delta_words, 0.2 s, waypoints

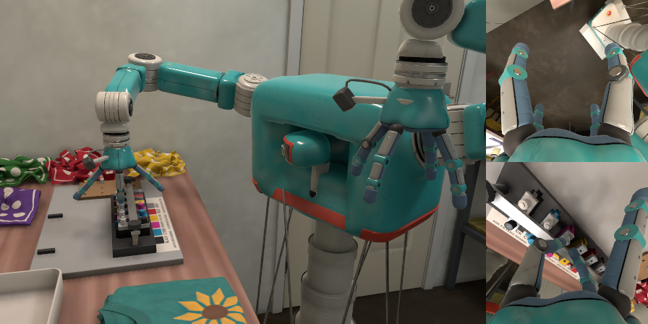R -278 389 934, 1 100 0, -32 1 95, 10, tips 0 -11 123, 96 0 109, 0 12 123, -96 0 109. L 216 187 524, 0 100 -1, -64 1 77, 126, tips 0 73 123, 73 0 123, 0 -73 123, -73 0 123. Base. Camera 488, 1 30 95, 100 -3 0

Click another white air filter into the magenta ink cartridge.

R down 2 tipaway 0 close 9t500508500i500500500m500493500r500500500 L right 1 tipaway 1 B499500500
